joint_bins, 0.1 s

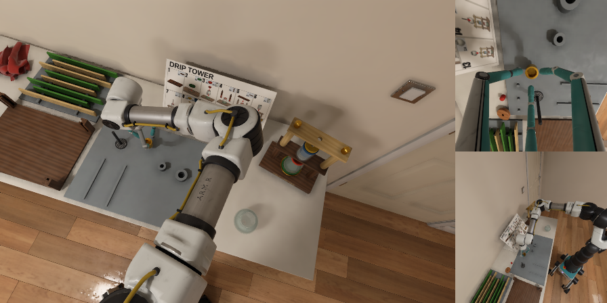R joints 70 72 -94 102 78 -69 -59, 494 -464 94, 0 0 -100, -3 100 0, 43, tips 0 -28 200, 24 14 199, -24 14 199. Torso joints 449. Base. Camera 44 -344 1001, 20 -33 -92, -69 -72 10

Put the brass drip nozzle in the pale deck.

128 128 128 128 128 128 128 63 128 128 128 128 128 128 128 128 128 128 128 128 128
